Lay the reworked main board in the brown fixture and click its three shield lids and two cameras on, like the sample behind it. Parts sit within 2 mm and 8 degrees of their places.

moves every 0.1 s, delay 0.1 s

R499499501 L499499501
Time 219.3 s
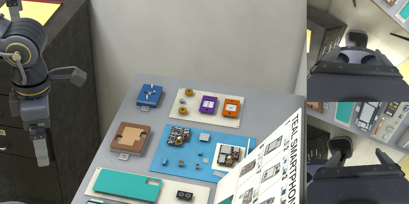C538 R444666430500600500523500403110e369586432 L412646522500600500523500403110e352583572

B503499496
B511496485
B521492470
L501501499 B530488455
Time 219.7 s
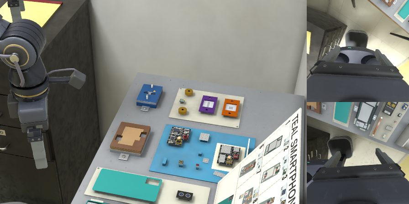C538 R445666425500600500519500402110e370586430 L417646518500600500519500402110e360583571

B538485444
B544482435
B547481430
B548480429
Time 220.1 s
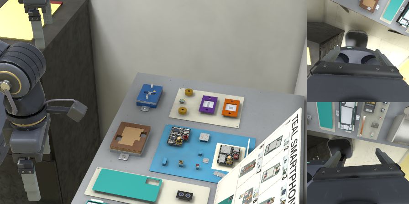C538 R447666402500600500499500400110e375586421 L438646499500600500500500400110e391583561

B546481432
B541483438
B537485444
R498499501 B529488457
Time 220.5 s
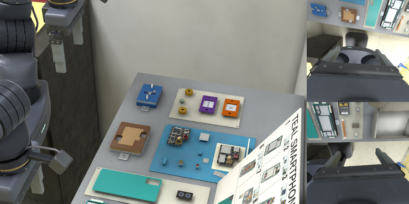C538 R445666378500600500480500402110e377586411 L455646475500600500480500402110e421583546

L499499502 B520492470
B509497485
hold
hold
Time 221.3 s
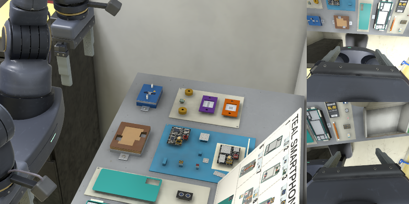C538 R443666372500600500475500403110e378586409 L458646468500600500475500403110e429583540

hold
L506507504500500500473
L514516508
L522524512500499500500
L529531514
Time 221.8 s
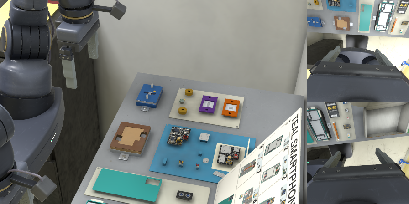C538 R443666372500600500475500403110e378586409 L463651470500600500475500403103e430583540

L532536516
L534538517
L534538517500499499500
L535538517
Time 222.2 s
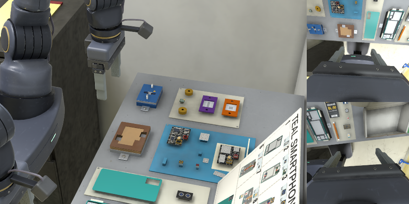C538 R443666372500600500475500403110e378586409 L477667477499600500476500403083e436585538

L535538517499499500500
L535538517499499500500
L534538517
L534538517500499499500
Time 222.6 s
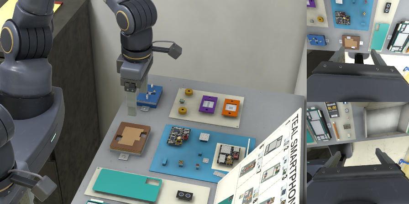C538 R443666372500600500475500403110e377586409 L493684484499600500477500403083e446589533

L534537516
L535537516
L533535516
L529532514500499499500
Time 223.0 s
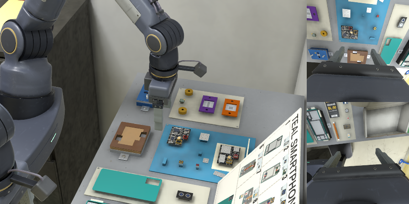C538 R443666372500600500475500403110e377586409 L508701492499600500478500402083e459596529

L522524511
L515516508
L509509505500499500500
L504504502
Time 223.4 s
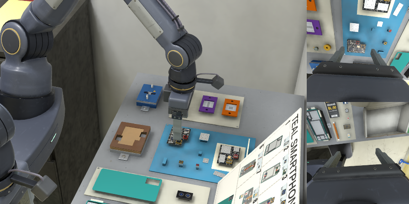C538 R443666372500600500475500403110e377586409 L517711496500600500479500402083e466602528

L501501501
hold
hold
hold
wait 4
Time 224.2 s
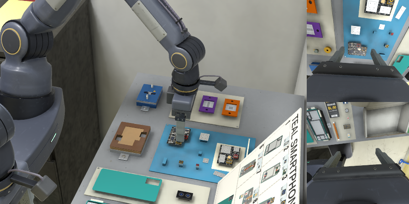C538 R443666372500600500475500403110e377586409 L518712496500600500480500402083e467602528

hold
hold
hold
L498499502
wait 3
L499507501500501500500
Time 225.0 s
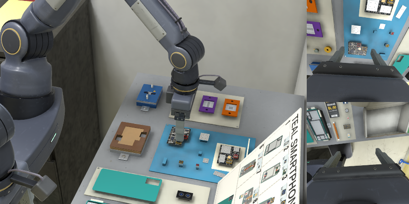C538 R443666372500600500475500403110e377586409 L517712497500600500480500402083e467602528

L498515501500502500500
L498517501
L499512501
L499507501
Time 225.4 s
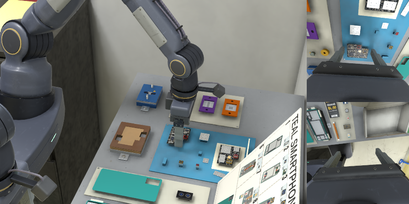C538 R443666372500600500475500403110e377586409 L517718497500600500478500402083e469605527

L499504501
hold
hold
L500499501499500499482
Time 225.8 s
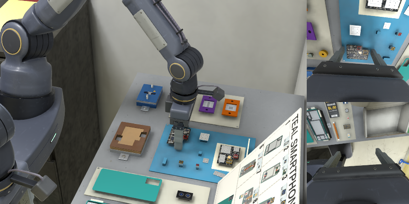C538 R443666372500600500475500403110e377586409 L517719497500600500478500402083e470605527

hold
L499499501500500500500
hold
hold
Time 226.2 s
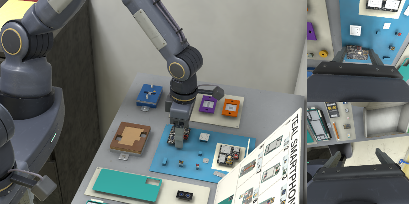C538 R443666372500600500475500403110e377586409 L517719497500600500478500402071e470605527

hold
L499499500500500500492
hold
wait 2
L499491501
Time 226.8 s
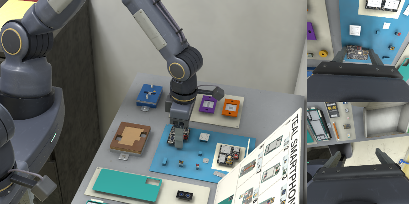C538 R443666372500600500475500403110e377586409 L517719497500600500478500402071e470605527

L498482501
L490482500499500498500
L479487499499500497500
L467492498499500497500
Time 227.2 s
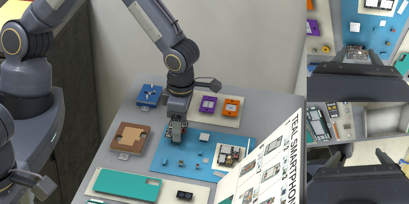C538 R443666372500600500475500403110e377586409 L512712497503600499478500402071e464600529

L459495497498500497500
L456498496498500497500
L457501497498500497500
L462503497498500497500
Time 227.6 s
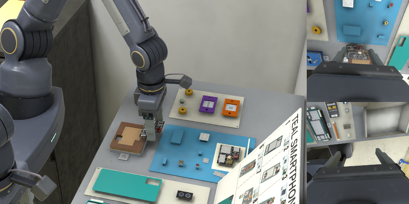C538 R443666372500600500475500403110e377586409 L494712494508600496478498402071e453592529

L469503498498500497500
L480502499499500497500
L490502500499500498500
L496501500
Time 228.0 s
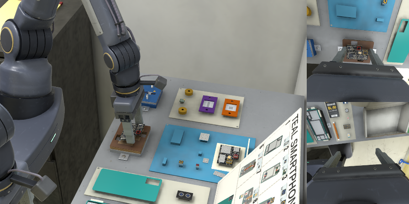C538 R443666372500600500475500403110e378586409 L485713493512599495478497403071e448590528

hold
hold
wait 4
L499503501500500499500
L499506501
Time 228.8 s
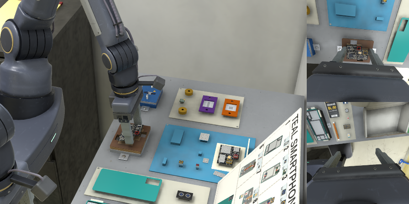C538 R443666372500600500475500403110e377586409 L485713493512599494478497402071e448590527

L500505500
L500504501
L500502502
L499500503
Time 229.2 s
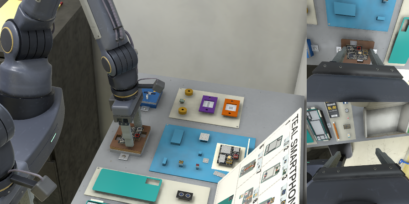C538 R443666372500600500475500403110e377586409 L485715493513599495478498402071e449590526

L499500503501500500500
L499501502502500499500
L498501501502500499500
L497500501501500500500
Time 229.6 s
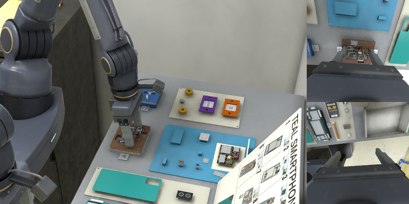C538 R443666372500600500475500403110e377586409 L485716493514599497478500402071e448590524

L496501501501500502500
L496501501501500503510
L496501502500500502508
hold
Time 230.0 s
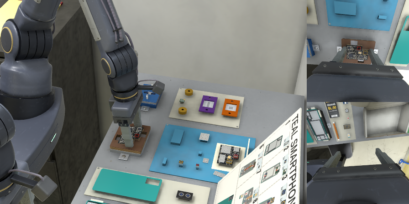C538 R443666372500600500475500403110e377586409 L485716493512599497477500403071e449591525

hold
hold
L499501501
hold
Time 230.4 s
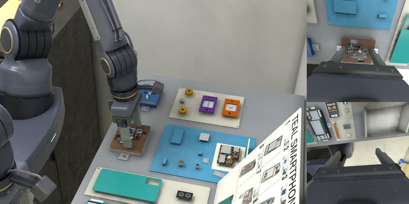C538 R443666372500600500475500403110e377586409 L484716493512599497477500403079e449591525

L499501501500499501500
hold
hold
L499495501500500500500
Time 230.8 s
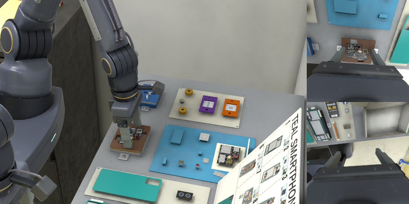C538 R443666372500600500475500403110e377586409 L484716493511599498478500402079e449591525

L501490501500500500460
L510489501500500501500
L522491502500500502500
L536495502501500502500
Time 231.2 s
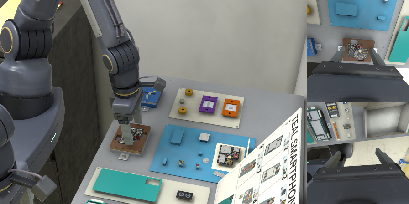C538 R443666372500600500475500403110e377586409 L487712494510600498478500402071e450591528

L546497502501500502500
L549498502500501502500
L551499503500501502500
L551501503501500502500
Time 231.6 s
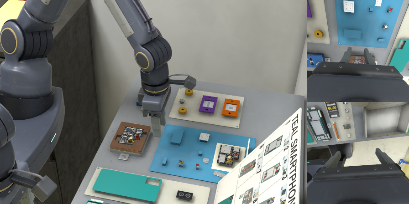C538 R443666372500600500475500403110e377586409 L508711495506600499477500403039e461598528

L547502502501500502500
L542502502500500502500
L533503502500500502500
L521503502
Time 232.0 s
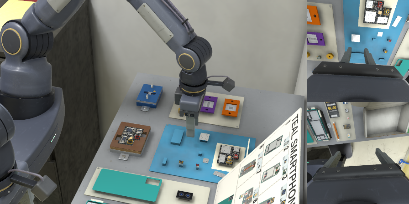C538 R443666372500600500475500403110e377586409 L527712497502600500477500403039e472608527

L510502501500500501500
L503501501
hold
hold
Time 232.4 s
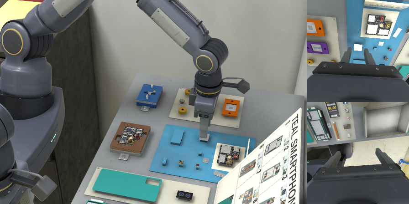C538 R443666372500600500475500403110e377586409 L532713497500600500477500403039e474610526

hold
hold
L500499500
hold
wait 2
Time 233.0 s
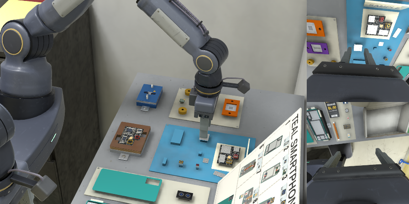C538 R443666372500600500475500403110e377586409 L532713497500600500477500403039e474610526

L499504500
L500509500
L500511500500499500500
L499510501
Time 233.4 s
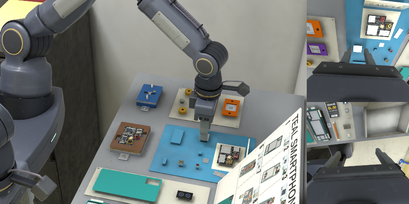C538 R443666372500600500475500403110e377586409 L532717496500600500477500403039e476611526

L499507501
hold
hold
L499500501500500500481
hold
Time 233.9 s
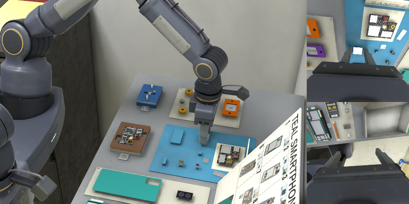C538 R443666372500600500475500403110e377586409 L532719497500600500478500402039e476612525

hold
hold
hold
hold
L500498500500500500492
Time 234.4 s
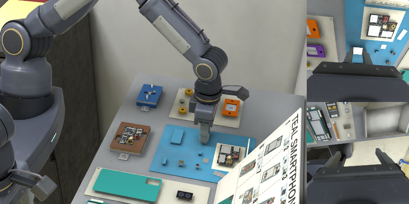C538 R443666372500600500475500403110e377586409 L532719497500600500478500402027e476612525

L500491500
L497484501
L487483502
L475487503
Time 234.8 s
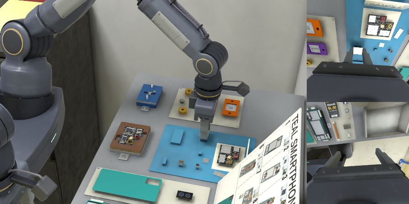C538 R443666372500600500475500403110e377586409 L530714497500600500478500402027e473609526

L461492503
L451496504
L446498505
L443499505
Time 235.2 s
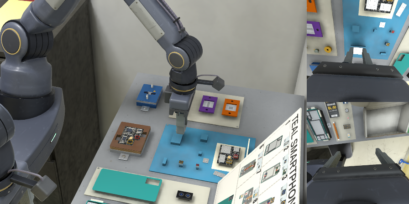C538 R443666372500600500475500403110e377586409 L510712498501600500478500402027e463599529

L445500505
L447502505
L455503504
L464504503
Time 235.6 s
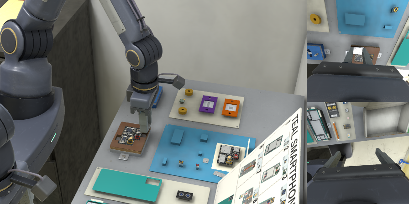C538 R443666372500600500475500403110e377586409 L488712498501600500478500402027e452592531

L477504503
L487503502
hold
L498500500
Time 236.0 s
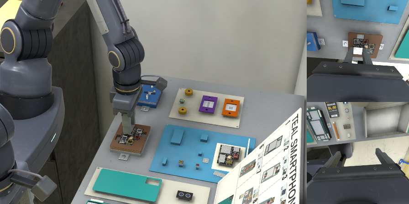C538 R443666372500600500475500403110e378586409 L481714499500600500478500402027e450591531

hold
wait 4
L500501501
L500503501
L500503501
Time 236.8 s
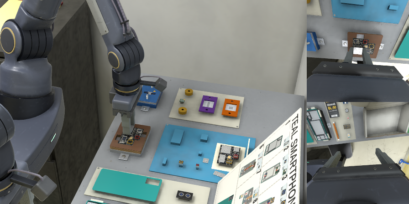C538 R443666372500600500475500403110e377586409 L481715499500600500478500402027e451591530

L500502501
L500502501
L499501500500500500510
L499500500500500500504
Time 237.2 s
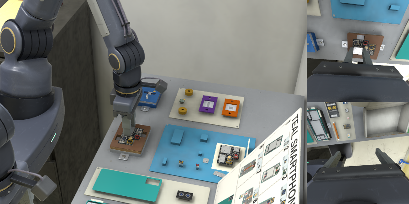C538 R443666372500600500475500403110e377586409 L481716499500600500478500402027e452591530

hold
hold
hold
hold
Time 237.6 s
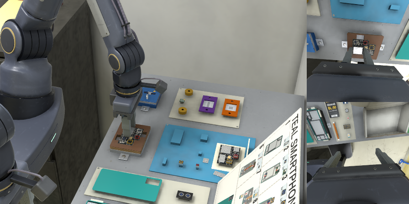C538 R443666372500600500475500403110e377586409 L481716499500600500478500402031e452591530

L499499501
L499497501
L499495501
L499496501
L499498501
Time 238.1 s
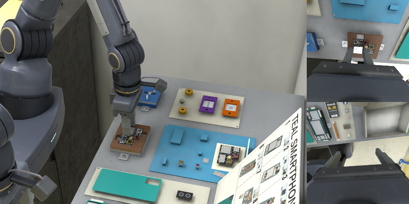C538 R443666372500600500475500403110e377586409 L481714499500600500478500402031e451591531

hold
L499499500500500500469
hold
hold
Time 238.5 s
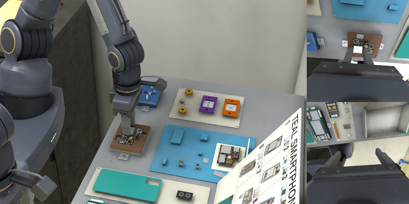C538 R443666372500600500475500403110e377586409 L481714499500600500478500402026e450591531

hold
hold
hold
L499500501
L499502501
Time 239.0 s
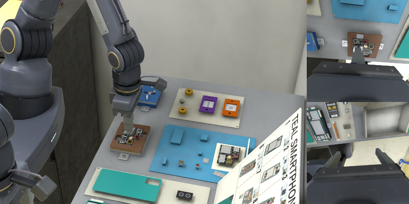C538 R443666372500600500475500403110e377586409 L481714499500600500478500402000e450591531

L499504501
L499504501
L499504502
L499506502
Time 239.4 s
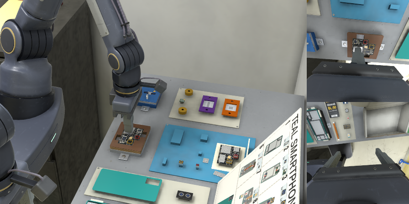C538 R443666372500600500475500403110e377586409 L481715499500600500478500402000e451591530

L499508502
L498510503
L498511503
hold
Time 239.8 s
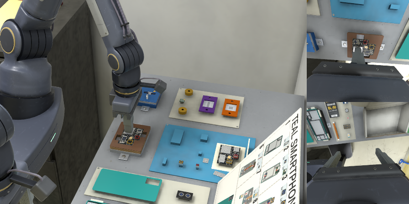C538 R443666372500600500475500403110e378586409 L481716499501600500478500403000e452591530

hold
L499503502
L501495500500499500540
L506490496500493500540
L512488492500486500540
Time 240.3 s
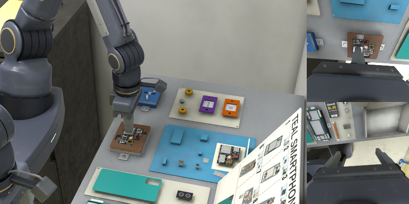C538 R443666372500600500475500403110e378586409 L482714498500600500480500402000e450591530

L520491487500483500540
L527495483500482500540
L529498481500482500529
L529499481500482500500
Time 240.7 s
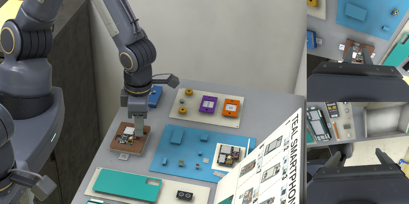C538 R443666372500600500475500403110e378586409 L492711492500600500506500400043e454593524

L529499481500482499500
L530499480500482499500
L531500480500482500500
L530500481499482500500
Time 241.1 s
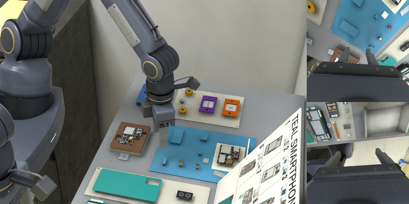C538 R443666372500600500475500403110e377586409 L506711483500600501533501406051e460599515

L530499481499482499500
L529499481500482499500
L530500480500482500500
L530500480500482500500
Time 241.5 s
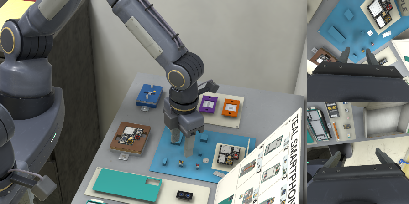C538 R443666372500600500475500403110e377586409 L519711475500600500558500418051e466607506

L529501482500482499500
L528501482499482499500
L524502484499482499500
L519503488500483500500
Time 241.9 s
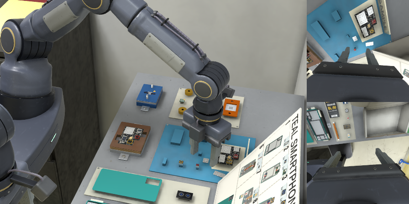C538 R443666372500600500475500403110e377586409 L532712467500600500578500437051e472618499

L512504493500486500500
L507503497499490499500
L503501499499494499500
hold
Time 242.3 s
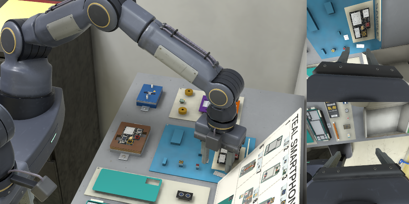C538 R443666372500600500475500403110e377586409 L538713464500600500588500453051e474623496

hold
hold
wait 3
L498507502
L498514503
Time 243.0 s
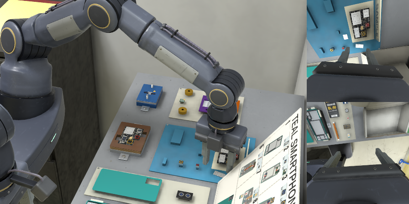C538 R443666372500600500475500403110e377586409 L538714464500600500589499454051e474623496

L499516503
L499513502
L499508501
L499503501
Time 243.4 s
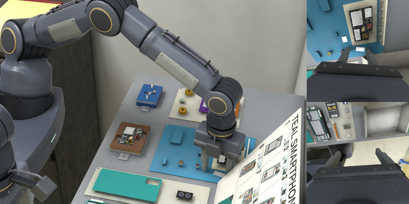C538 R443666372500600500475500403110e377586409 L537720464500600500589500454051e475625496

hold
hold
L499500501500500500470
hold
hold
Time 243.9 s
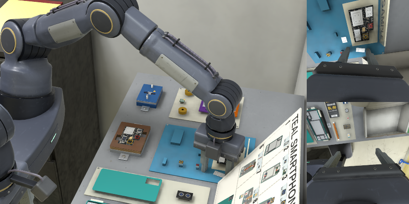C538 R443666372500600500475500403110e377586409 L537721464500600500589500454044e475625496

hold
hold
hold
L500498501
L500489501
